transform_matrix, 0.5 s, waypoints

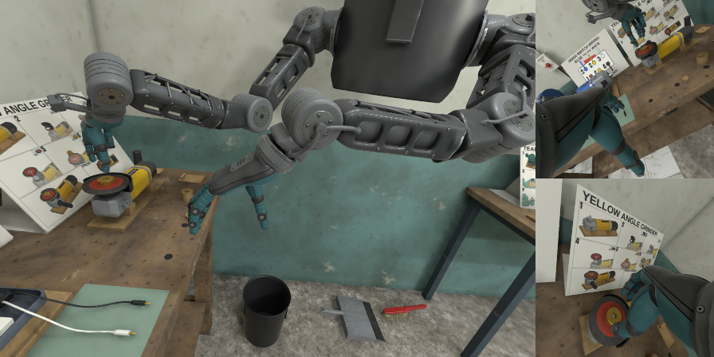R 556 -553 174, -1 -4 -100, -34 -94 4, 54, tips 15 12 124, 24 81 125, 7 81 125, -10 40 66. L 577 -175 164, 0 0 -100, -46 89 0, 96, tips 15 12 123, 21 -106 124, 4 -106 125, -13 -107 122. Base. Camera 891 15 427, -83 -35 -43, -43 90 10
right matrix: 0.939 -0.343 -0.007 0.556 -0.343 -0.939 -0.039 -0.553 0.006 0.039 -0.999 0.174; gripper: 0.054; thumb: 0.015 0.012 0.124; index: 0.024 0.081 0.125; middle: 0.007 0.081 0.125; ring: -0.010 0.040 0.066
left matrix: -0.886 -0.463 -0.001 0.577 -0.463 0.886 0.005 -0.175 -0.001 0.004 -1.000 0.164; gripper: 0.096; thumb: 0.015 0.012 0.123; index: 0.021 -0.106 0.124; middle: 0.004 -0.106 0.125; ring: -0.013 -0.107 0.122
base: 0.000 0.000 0.000

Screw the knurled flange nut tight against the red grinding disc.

right matrix: 1.000 -0.005 -0.005 0.553 -0.005 -0.999 -0.039 -0.552 -0.004 0.039 -0.999 0.134; gripper: 0.033; thumb: 0.015 0.022 0.124; index: 0.024 0.074 0.125; middle: 0.007 0.073 0.125
left matrix: -0.885 -0.466 0.001 0.576 -0.466 0.885 0.003 -0.176 -0.002 0.002 -1.000 0.164
base: 0.000 0.000 0.001
